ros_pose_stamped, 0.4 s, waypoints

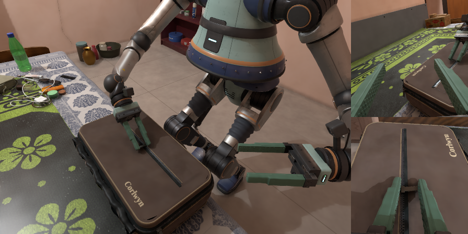R 480 53 144, 8 83 -56, 100 -9 0, 27. L 409 361 298, 72 -69 -7, -69 -71 -16, 80. Camera 710 474 633, -51 -59 -62, -77 64 3
right_pose: {position: {x: 0.4804, y: 0.0535, z: 0.1437}, orientation: {x: -0.651, y: -0.595, z: -0.350, w: 0.316}}
right_gripper: {position: 0.0273}
left_pose: {position: {x: 0.4090, y: 0.3607, z: 0.2979}, orientation: {x: 0.655, y: -0.325, z: 0.651, w: 0.203}}
left_gripper: {position: 0.0800}

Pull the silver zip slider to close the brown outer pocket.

right_pose: {position: {x: 0.4796, y: 0.1675, z: 0.1415}, orientation: {x: -0.650, y: -0.587, z: -0.359, w: 0.324}}
right_gripper: {position: 0.0000}
left_pose: {position: {x: 0.4091, y: 0.3608, z: 0.2978}, orientation: {x: 0.655, y: -0.325, z: 0.651, w: 0.204}}
